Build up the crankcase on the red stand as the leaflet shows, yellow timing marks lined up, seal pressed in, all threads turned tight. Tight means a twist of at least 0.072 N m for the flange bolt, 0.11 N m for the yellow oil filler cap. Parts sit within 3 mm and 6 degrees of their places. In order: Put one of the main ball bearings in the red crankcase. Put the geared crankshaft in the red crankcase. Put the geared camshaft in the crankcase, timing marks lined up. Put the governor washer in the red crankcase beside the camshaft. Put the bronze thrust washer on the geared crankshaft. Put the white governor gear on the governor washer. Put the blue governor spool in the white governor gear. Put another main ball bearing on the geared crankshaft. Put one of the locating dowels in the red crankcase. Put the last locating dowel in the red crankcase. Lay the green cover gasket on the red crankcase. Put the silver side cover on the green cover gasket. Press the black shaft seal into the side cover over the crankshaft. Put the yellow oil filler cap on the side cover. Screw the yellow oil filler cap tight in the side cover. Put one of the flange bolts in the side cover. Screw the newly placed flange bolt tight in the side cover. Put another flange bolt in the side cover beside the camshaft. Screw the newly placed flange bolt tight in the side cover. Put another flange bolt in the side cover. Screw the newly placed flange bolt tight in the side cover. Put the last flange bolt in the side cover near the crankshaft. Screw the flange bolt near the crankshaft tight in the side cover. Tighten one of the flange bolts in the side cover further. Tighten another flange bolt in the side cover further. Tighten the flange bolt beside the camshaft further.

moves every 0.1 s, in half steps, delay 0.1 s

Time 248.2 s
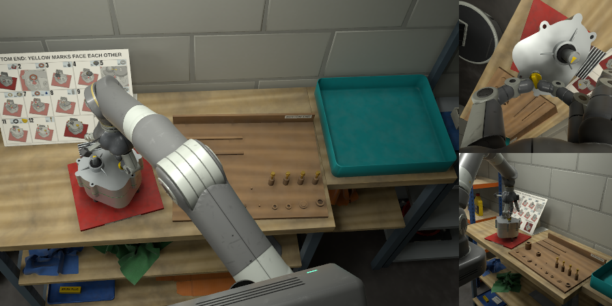C557 R442813442500600499452501588006t500484658i530623658m500513660r470625657e492705367

R500500500501602498500e471508476
R500500500501602498500
R500500500502602501500m500499499
R502500501502602501500
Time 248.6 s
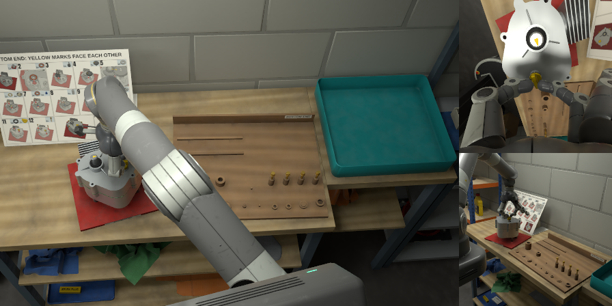C557 R442813442500600499529501596007t500484658i530623658m500514661r470625657e486707362

R502500501500600500500t500502499
R500502500501602498500m500498499
R501502498501602498500
R501500498500602500500e471520478
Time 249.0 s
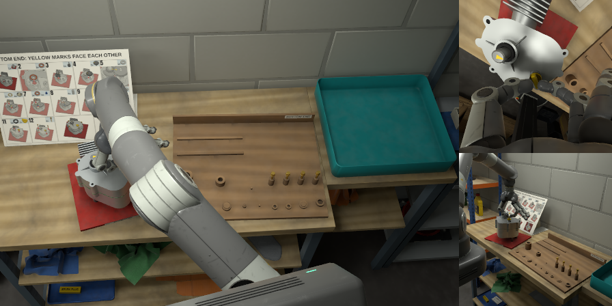C557 R442813442500600500589500546006t500484658i530623658m500514660r470625657e481710358

R501500498500600500500t500502499
R501500498500600500500m500498499
R501500498500602500500m500497499
R500500500501602498500
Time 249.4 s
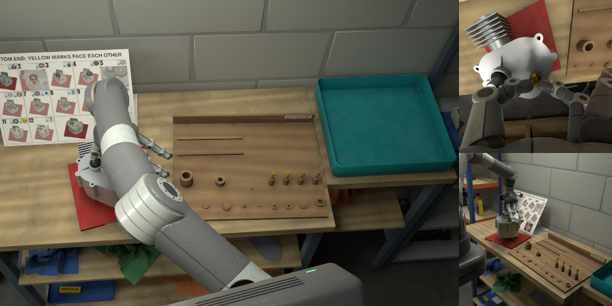C557 R442813442500600500595500470006t500485658i530623658m500514660r470625657e475715353

R500500500501588498500
R500494500500526500500t500502498
R502486501500458500500
R504486501500418500500t500501499
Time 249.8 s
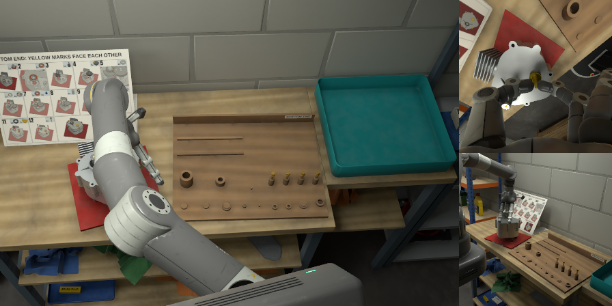C557 R442813442500600500577500436004t500486657i530623658m500513660r470625657e473716352

R502494501500402500500t500499501m500501500
R499498502500398500500e522480516
R499500502500398500500
R500500500499398502500
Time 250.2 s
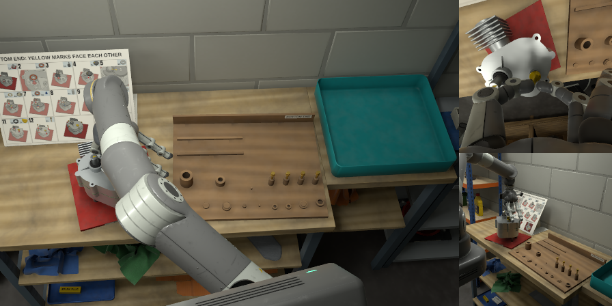C557 R442811442501600500600499505004t500485657i530623658m500512660r470625657e479711356

R500498500498398501500
R500498500500398500500
R500500500500398500500
R500498500500398500500
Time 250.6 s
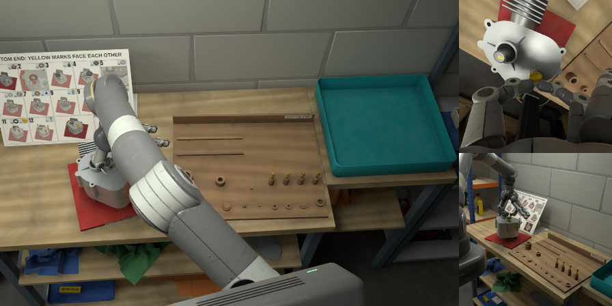C557 R442812442500600500566500575004t500485658i530623658m500513660r470625657e485707361

R500498500499398502500
R500500500499398502500
R500500500500398500500
R500500500500400500500e519496515
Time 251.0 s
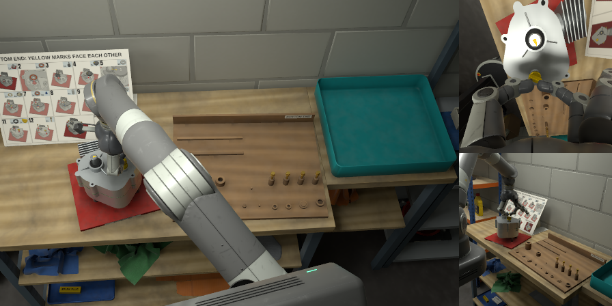C557 R442811442500600500492500600004t500485658i530623658m500513660r470625657e491704365

R500500500500400500500
R500500500500398500500
R500498500498406499500
R500498500498442499500
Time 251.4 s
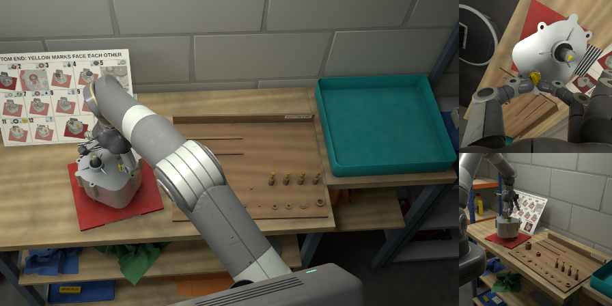C557 R442811442500600500424500565004t500485658i530623658m500513660r470625657e496703369

hold
hold
hold
hold
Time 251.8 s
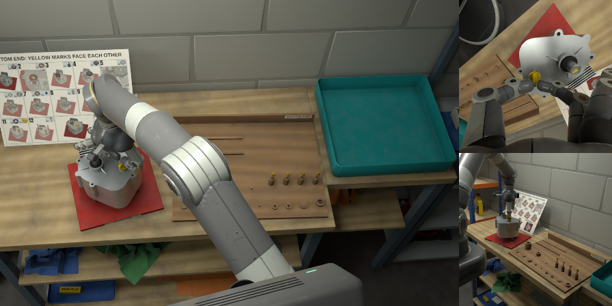C557 R441811442500600499414501552004t500485658i530623658m500513660r470625657e496704370

R502510501502490501500
R502518501502488501500
R502512501502530501500
R502504501502578501500
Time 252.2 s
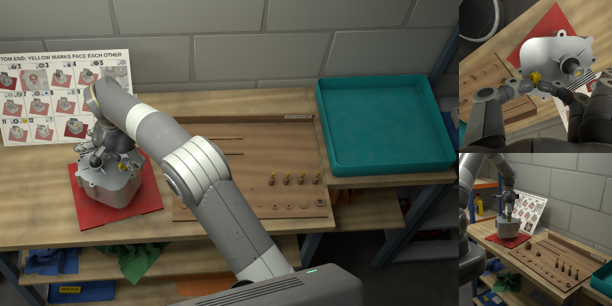C557 R442814442500600500414500550004t500485658i530623658m500513660r470625657e495704369

R501500498499598502500
R499500498499602502500
R500500500500602500500
R500500500500600500500e469510477
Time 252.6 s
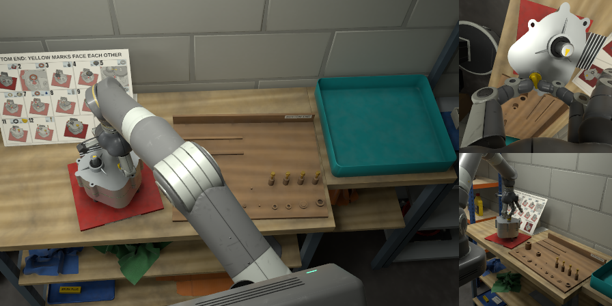C557 R442814442500600500471500596006t500484658i530623658m500513660r470625657e491705365

R500500500500602500500
R500500500500602500500
R500500500500600500500
R502500501500600500500t500502499
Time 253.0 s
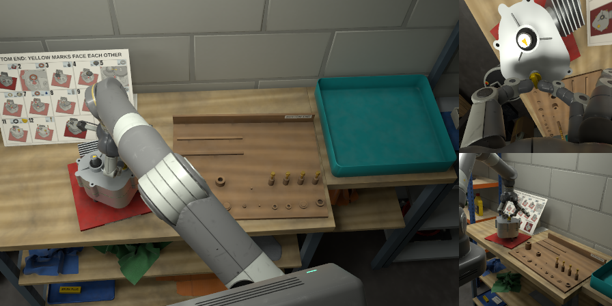C557 R442814442500600500548500588006t500484658i530623658m500514660r470625657e485707361

R502500501500602500500m500498500
R502500501500602500500
R501500498500602500500
R501502498500602500500
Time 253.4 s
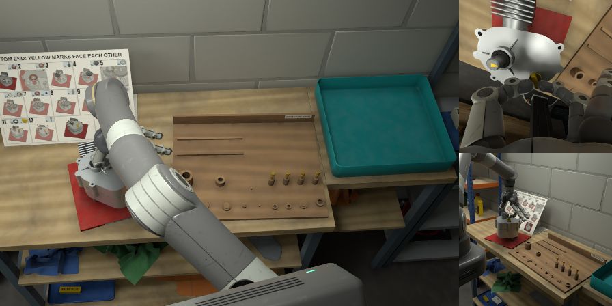C557 R442814442500600500596500528006t500484658i530623658m500513661r470625657e479711357

R501502498500600500500t500502498
R500500500500600500500e469528477
R500500500500602500500t500502498
R500498500500588500500m500499499
